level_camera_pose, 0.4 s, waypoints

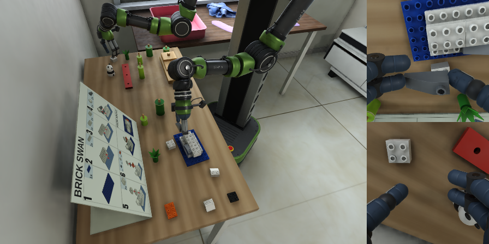R -395 631 1045, 0 100 0, 79 0 -61, 43, tips 0 -31 145, 12 30 147, -12 30 147. L 9 630 510, -1 100 0, 15 0 -99, 38, tips 0 28 129, 12 -25 130, -12 -30 131. Base. Camera 1464, 2 76 65, 100 -2 0
R401658511500600500579500439043t500500500i500500500m500500500 L502658378499600500515500401038t500500500i500500500m500500500 B500500500

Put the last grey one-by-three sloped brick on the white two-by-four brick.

R401658511500600500579500439044 L522661365499600499518499402021t500494498i500503499m500507497
